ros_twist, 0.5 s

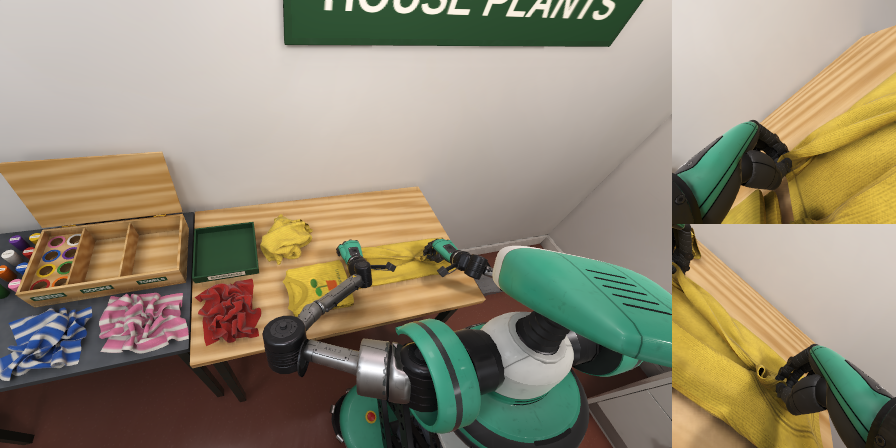R 473 -120 35, 28 3 -96, 96 10 28, 0, tips 17 47 121, 23 59 126, 4 55 124, -12 52 122, -27 54 109. L 540 174 27, 35 -2 -94, -93 8 -35, 0, tips 18 -49 120, 20 -61 127, 3 -53 124, -12 -50 122, -28 -52 109. Base. Camera -41 483 971, 60 -24 -76, -26 -96 10

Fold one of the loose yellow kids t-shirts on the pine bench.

right_twist: {linear: {x: 0.005, y: -0.001, z: -0.001}, angular: {x: 0.00, y: 0.00, z: 0.00}}
right_gripper: {position: 0.000}
right_thumb: {thumb_x: 0.000, thumb_y: 0.000, thumb_z: 0.000}
right_index: {index_x: 0.000, index_y: 0.000, index_z: 0.000}
right_middle: {middle_x: 0.000, middle_y: 0.000, middle_z: 0.000}
right_ring: {ring_x: 0.000, ring_y: -0.002, ring_z: 0.000}
right_little: {little_x: 0.000, little_y: 0.000, little_z: 0.000}
left_twist: {linear: {x: 0.003, y: 0.000, z: -0.001}, angular: {x: 0.00, y: 0.00, z: 0.00}}
left_gripper: {position: 0.000}
left_thumb: {thumb_x: 0.000, thumb_y: 0.000, thumb_z: 0.000}
left_index: {index_x: 0.001, index_y: 0.002, index_z: 0.000}
left_middle: {middle_x: 0.000, middle_y: 0.000, middle_z: 0.000}
left_ring: {ring_x: 0.000, ring_y: 0.000, ring_z: 0.000}
left_little: {little_x: 0.000, little_y: 0.000, little_z: 0.000}
cmd_vel: {linear: {x: 0.000, y: 0.000}, angular: {z: 0.000}}
